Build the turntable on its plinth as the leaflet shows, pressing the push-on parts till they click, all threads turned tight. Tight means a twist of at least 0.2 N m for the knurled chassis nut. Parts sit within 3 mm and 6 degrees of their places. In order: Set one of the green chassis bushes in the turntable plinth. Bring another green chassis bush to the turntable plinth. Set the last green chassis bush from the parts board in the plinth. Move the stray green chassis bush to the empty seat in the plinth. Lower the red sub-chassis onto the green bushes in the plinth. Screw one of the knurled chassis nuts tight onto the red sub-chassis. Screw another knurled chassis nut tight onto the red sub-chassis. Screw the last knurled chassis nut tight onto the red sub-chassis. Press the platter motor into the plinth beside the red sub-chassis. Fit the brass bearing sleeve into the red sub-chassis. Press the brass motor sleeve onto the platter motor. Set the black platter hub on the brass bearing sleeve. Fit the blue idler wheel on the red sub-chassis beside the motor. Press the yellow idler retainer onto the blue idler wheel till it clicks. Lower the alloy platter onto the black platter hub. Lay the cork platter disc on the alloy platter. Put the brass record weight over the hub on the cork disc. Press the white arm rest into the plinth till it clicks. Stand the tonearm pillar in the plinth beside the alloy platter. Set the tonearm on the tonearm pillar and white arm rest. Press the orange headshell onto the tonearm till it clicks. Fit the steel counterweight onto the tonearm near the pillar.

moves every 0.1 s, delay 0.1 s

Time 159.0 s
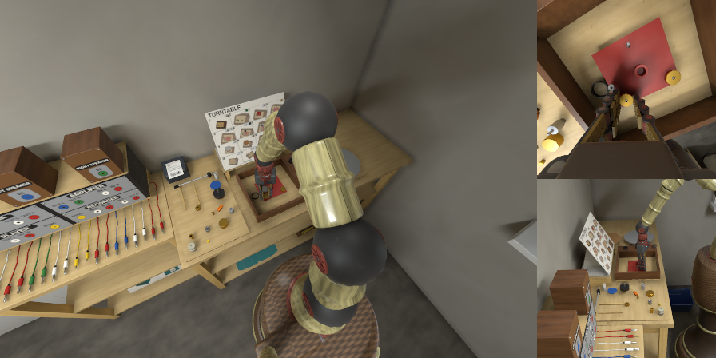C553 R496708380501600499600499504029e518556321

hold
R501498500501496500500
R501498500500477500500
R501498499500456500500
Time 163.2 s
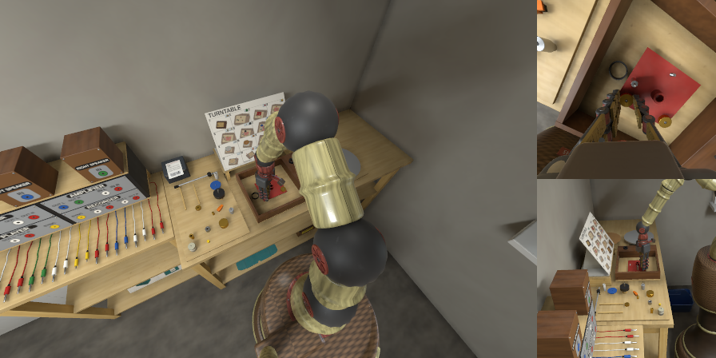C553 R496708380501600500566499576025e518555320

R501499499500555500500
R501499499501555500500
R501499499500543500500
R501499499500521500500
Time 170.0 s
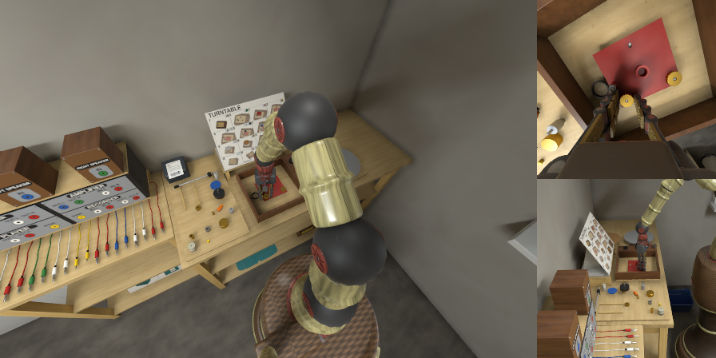C553 R497708380501600500599499512031e518555320

R500499499499447500500
R500499499499445501500
R501498500500445501500
R502498500500445501500
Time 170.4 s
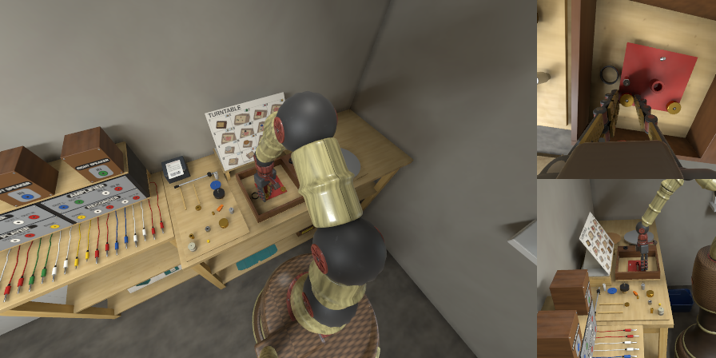C553 R496708380501600500562500579031e518555321

R501498499500445500500
R501499499500445500500
R501499499500445500500
R501499499500445501500
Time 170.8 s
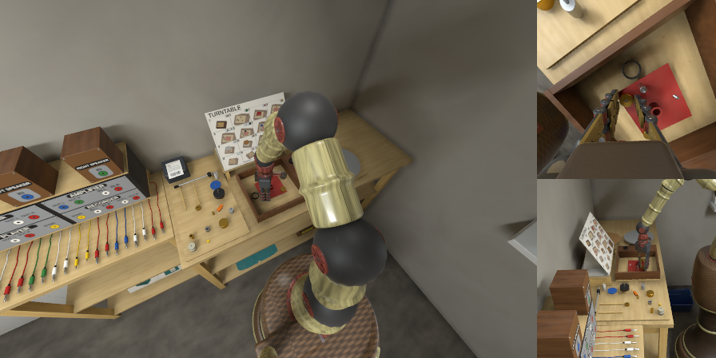C553 R496708380501600500484500599031e518555321

R501498499500445501500
R501498499500445500500
R501498499500445500500
R501498499500449500500
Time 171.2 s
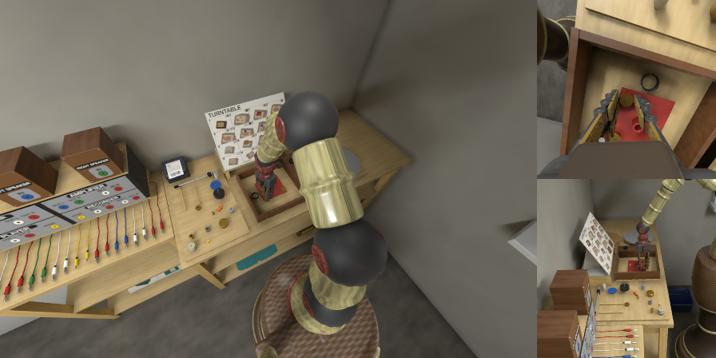C553 R496708380500600500416500554031e518555320

R501499499500468500500
hold
hold
R501498500
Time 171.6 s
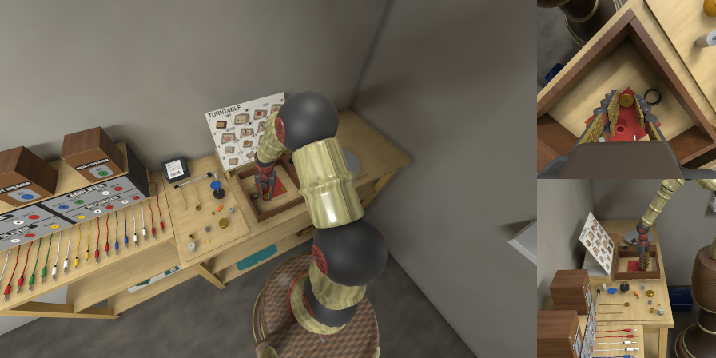C553 R496708380500600500402500519031e518555320

hold
hold
R501498499500500500490
hold
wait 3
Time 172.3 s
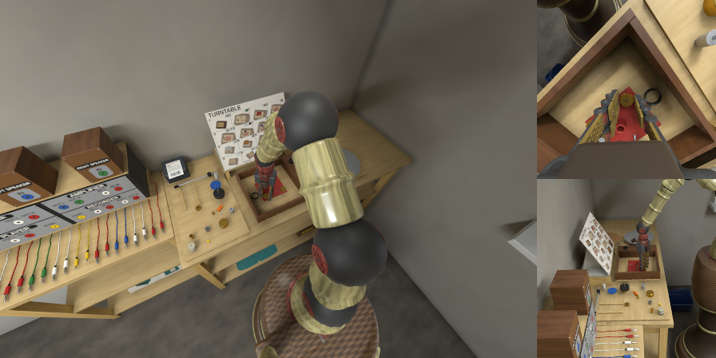C553 R496708380500600500402500519026e518555320

hold
hold
R501499499500500501494
R501499499500512500500
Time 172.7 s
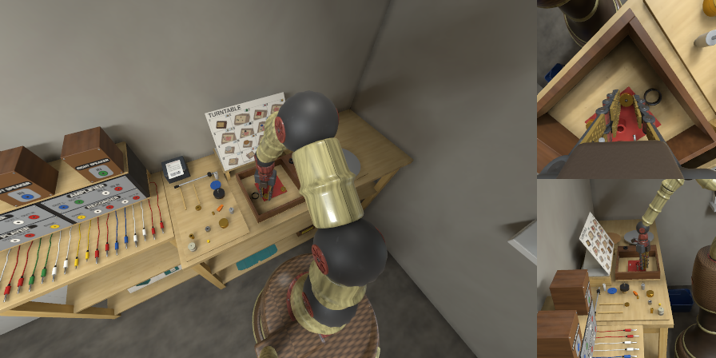C553 R496708380500600500402500519025e519555320

R501499499500534500500
R501499499500550500500
R501499499500554500500
R501499499500555500500
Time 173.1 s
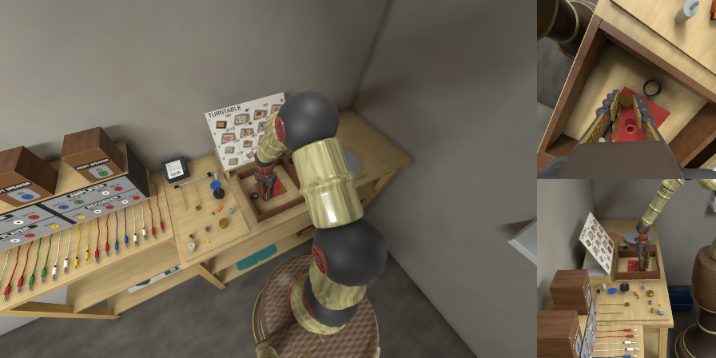C553 R496708380500600500425500567025e518555320

R501499499500555500500
R501499499500555500500
R501499499500555499500
R501499499500555499500
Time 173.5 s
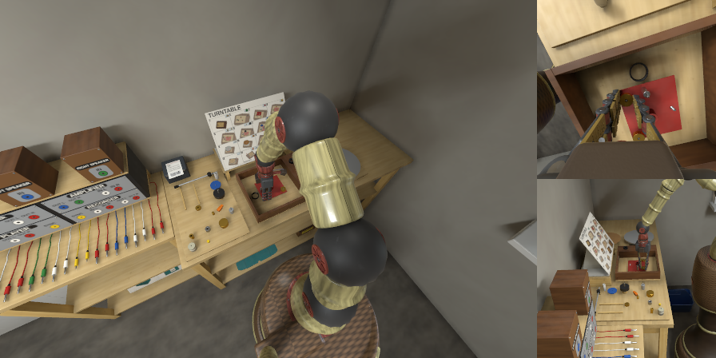C553 R496708380500600500499500600025e518555320

R501499499500555500500
R501499499501555500500
R501499499501555500500
R501499499500555500500
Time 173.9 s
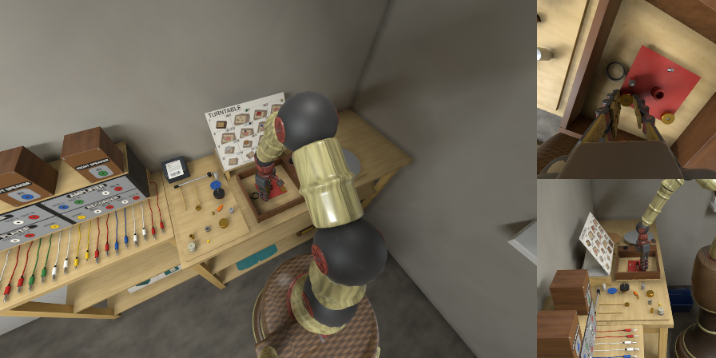C553 R496708380501600500573499569025e518555320

R501499499500555500500
R501499499500543500500
R501499499500521500500
hold
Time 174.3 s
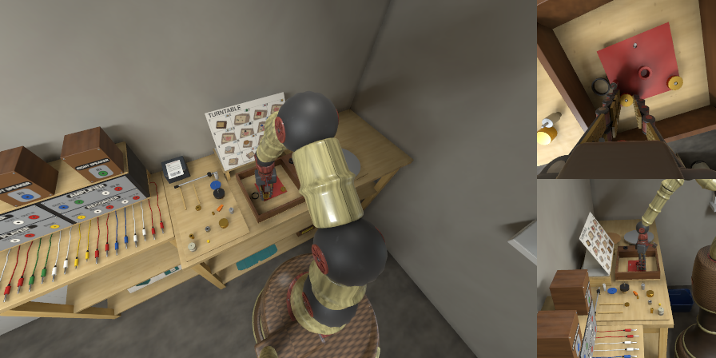C553 R496708380500600500600500507025e518555321

hold
R501499499500500500510
R501499499500500500506
hold
hold
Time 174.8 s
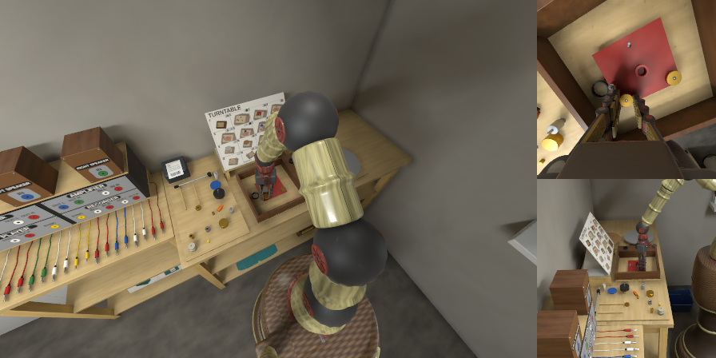C553 R497708380500600500600500505027e518555321

R500498500500496500500
R500498500500477500500
R501499500500456500500
R501499500500447500500
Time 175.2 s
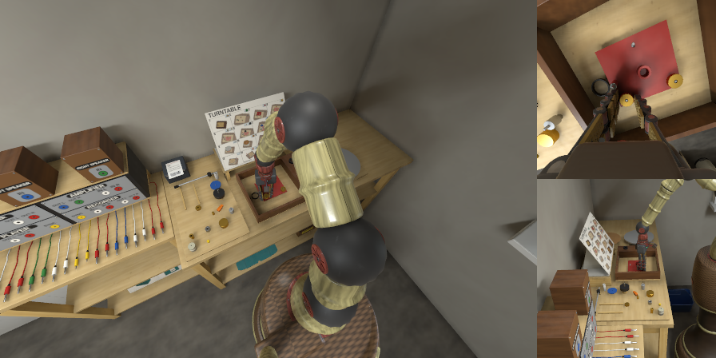C553 R496708380501600500596499528031e518556321

R501498500500445500500
R501498499500445501500
R501498499500445501500
R501498499500445500500
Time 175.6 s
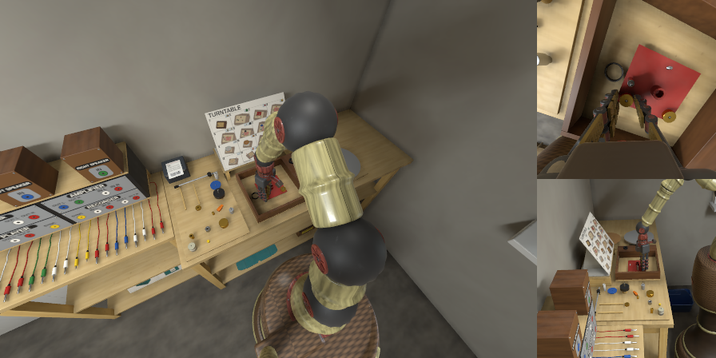C553 R496708380501600500544500590031e518555321

R501498499500445500500
R501499499500445500500
R501499500500445500500
R501499499500445501500
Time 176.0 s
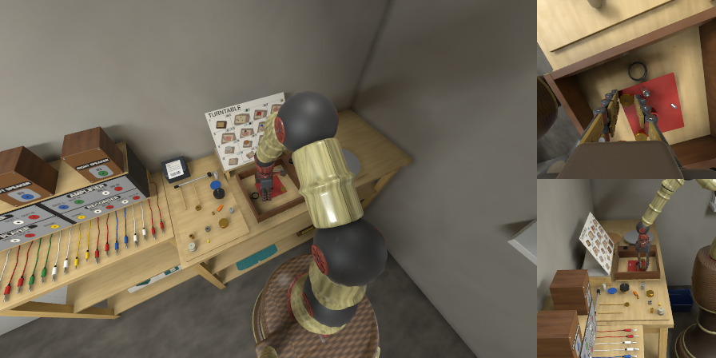C553 R496708380501600501463500593031e518555321

R501498499500445501500
R501498499500445500500
R501498499500449500500
R501499499500468500500
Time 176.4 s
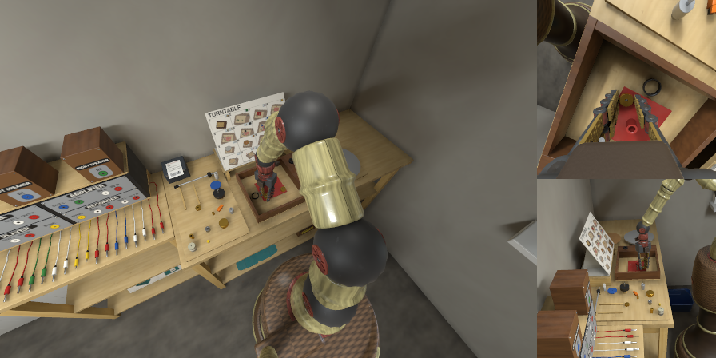C553 R496708380500600501407500536031e518555320

hold
hold
hold
R501498499500500500485
hold
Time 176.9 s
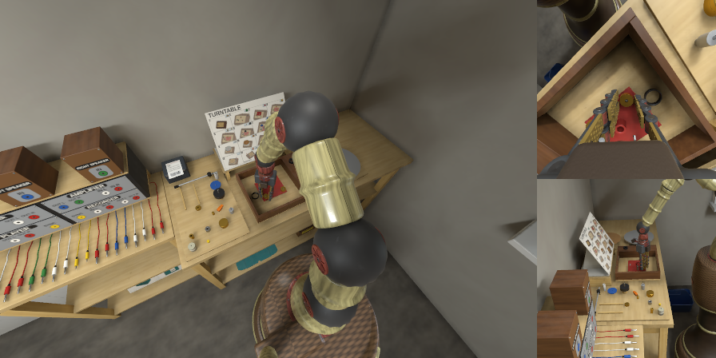C553 R497708380500600501402500518031e518555320

hold
hold
hold
hold
hold
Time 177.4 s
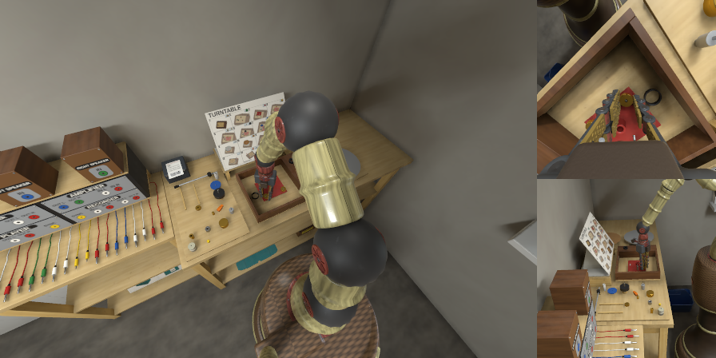C553 R496708380500600501402500518026e519555320

hold
hold
hold
hold
